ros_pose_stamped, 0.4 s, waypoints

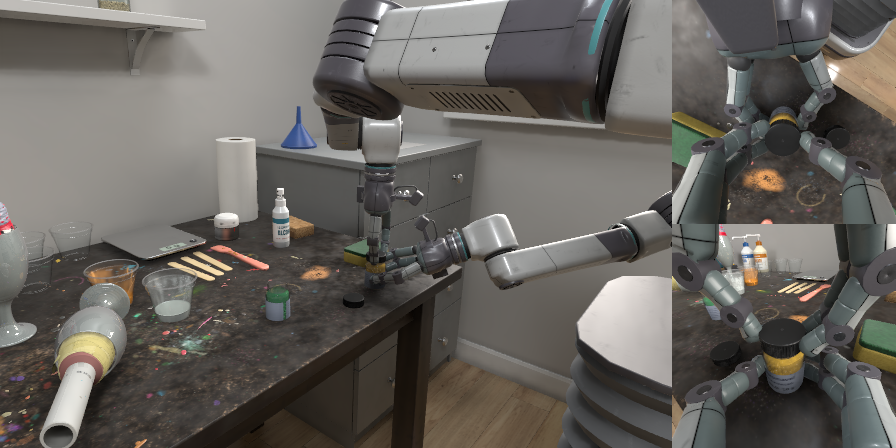R 593 -84 28, 76 53 -37, 58 -82 0, 35, tips 0 -26 145, 12 26 146, -12 26 146. L 596 -81 72, 0 0 -100, -45 89 0, 31, tips 0 25 145, 12 -23 146, -12 -23 146. Camera 87 656 404, 61 -73 -29, -76 -64 2
right_pose: {position: {x: 0.5933, y: -0.0840, z: 0.0277}, orientation: {x: -0.790, y: -0.251, z: -0.534, w: 0.169}}
right_gripper: {position: 0.0346}
right_thumb: {thumb_x: 0.0000, thumb_y: -0.0257, thumb_z: 0.1452}
right_index: {index_x: 0.0115, index_y: 0.0262, index_z: 0.1463}
right_middle: {middle_x: -0.0115, middle_y: 0.0259, middle_z: 0.1465}
left_pose: {position: {x: 0.5963, y: -0.0814, z: 0.0723}, orientation: {x: -0.230, y: 0.973, z: 0.000, w: 0.000}}
left_gripper: {position: 0.0308}
left_thumb: {thumb_x: 0.0000, thumb_y: 0.0246, thumb_z: 0.1450}
left_index: {index_x: 0.0115, index_y: -0.0230, index_z: 0.1464}
left_middle: {middle_x: -0.0115, middle_y: -0.0234, middle_z: 0.1464}

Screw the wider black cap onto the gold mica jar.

right_pose: {position: {x: 0.5934, y: -0.0843, z: 0.0266}, orientation: {x: -0.790, y: -0.250, z: -0.533, w: 0.169}}
right_gripper: {position: 0.0197}
right_thumb: {thumb_x: 0.0000, thumb_y: -0.0082, thumb_z: 0.1397}
right_index: {index_x: 0.0115, index_y: 0.0128, index_z: 0.1429}
right_middle: {middle_x: -0.0115, middle_y: 0.0125, middle_z: 0.1430}
left_pose: {position: {x: 0.5969, y: -0.0810, z: 0.0697}, orientation: {x: -0.205, y: 0.979, z: 0.001, w: -0.002}}
left_gripper: {position: 0.0158}
left_thumb: {thumb_x: 0.0000, thumb_y: 0.0085, thumb_z: 0.1398}
left_index: {index_x: 0.0115, index_y: -0.0102, index_z: 0.1429}
left_middle: {middle_x: -0.0115, middle_y: -0.0105, middle_z: 0.1428}
